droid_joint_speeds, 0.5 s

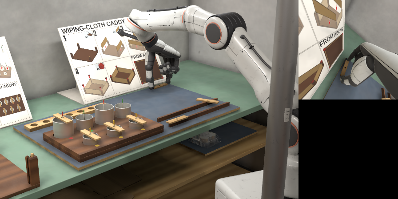R joints -19 46 54 -65 93 63, 792 119 834, 0 0 -100, 44 -90 0, 48, tips 21 18 176, 22 114 178, 9 61 106, -14 57 94, -30 56 84. Torso joints 322. Base. Camera -908 773 1413, 89 -32 -34, -34 -94 -1

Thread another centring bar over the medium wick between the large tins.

[0.00, 0.01, -0.01, 0.00, 0.00, 0.00, 0.71, 0.000, 0.012, 0.000, 0.000, -0.010, 0.000, 0.000, 0.000, 0.000, 0.000, 0.000, 0.000, 0.000, 0.000, 0.000, 0.000, 0.000, 0.000, 0.000]
